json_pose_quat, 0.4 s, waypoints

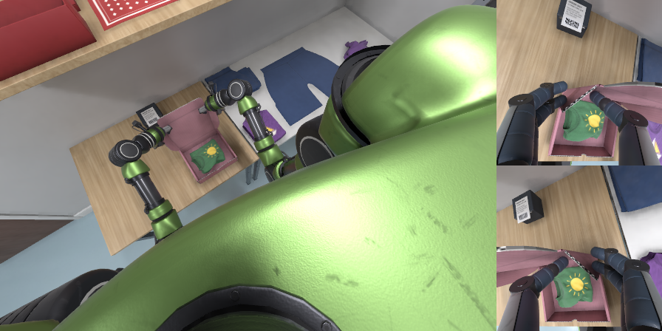R 586 -157 1043, 50 16 -85, -12 -96 -24, 33, tips 0 -25 145, 12 25 146, -12 25 146. L 584 83 1044, 50 -14 -85, 14 -96 24, 32, tips 0 24 146, 12 -26 146, -12 -25 147. Base. Camera 77 -30 1709, 26 -18 -95, -56 -83 0
{"right": {"position": [0.586, -0.157, 1.043], "rotation": [0.104, -0.959, 0.088, -0.249], "gripper": 0.033, "thumb": [0.000, -0.025, 0.145], "index": [0.012, 0.025, 0.146], "middle": [-0.012, 0.025, 0.146]}, "left": {"position": [0.584, 0.083, 1.044], "rotation": [0.100, 0.958, 0.101, 0.250], "gripper": 0.032, "thumb": [0.000, 0.024, 0.146], "index": [0.012, -0.026, 0.146], "middle": [-0.012, -0.025, 0.147]}, "base": [0.000, 0.000, 0.000]}

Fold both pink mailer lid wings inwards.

{"right": {"position": [0.583, -0.152, 1.044], "rotation": [0.116, -0.950, 0.157, -0.242], "thumb": [0.000, -0.027, 0.146], "middle": [-0.012, 0.022, 0.145]}, "left": {"position": [0.581, 0.078, 1.045], "rotation": [0.113, 0.949, 0.167, 0.242], "gripper": 0.033, "thumb": [0.000, 0.026, 0.145], "index": [0.012, -0.026, 0.147], "middle": [-0.012, -0.022, 0.146]}}
